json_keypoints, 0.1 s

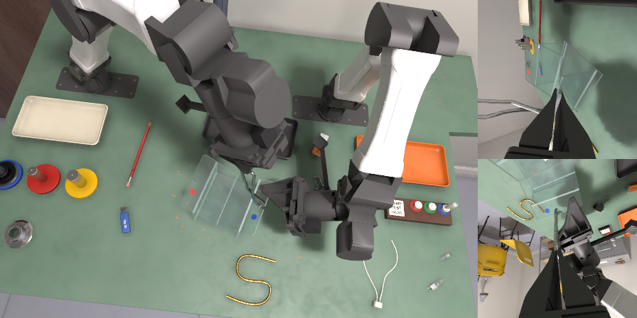R 331 86 1082, 31 47 -83, -89 46 -7, 4. L 317 140 943, 2 -88 -47, 13 47 -87, 4. Camera 542 66 1619, -39 2 -92, -10 99 6
{"right": {"points": [294.4, 29.5, 1180.9, 341.9, 80.5, 1082.4, 320.6, 91.5, 1080.8]}, "left": {"points": [315.1, 246.1, 999.5, 318.6, 145.9, 932.6, 315.4, 134.7, 953.5]}}

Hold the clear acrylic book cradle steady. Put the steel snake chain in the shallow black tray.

{"right": {"points": [273.1, 33.0, 1201.5, 318.2, 86.6, 1103.6, 300.2, 95.2, 1102.0]}, "left": {"points": [314.9, 246.0, 999.4, 318.2, 145.0, 933.7, 315.4, 135.1, 952.4]}}
